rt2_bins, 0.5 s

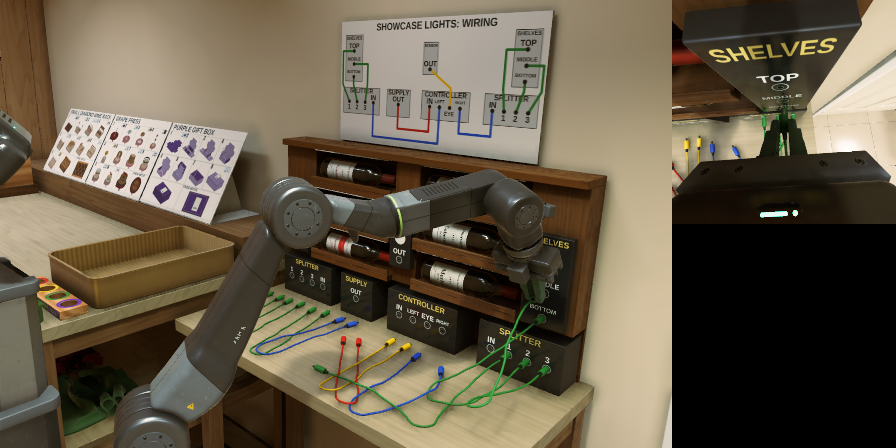R 684 -351 998, 53 -1 -85, 0 -100 0, 11. Base. Camera -347 -797 1414, 70 66 -26, 69 -72 1

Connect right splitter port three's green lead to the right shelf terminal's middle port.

0 133 127 128 128 128 128 255 128 128 128
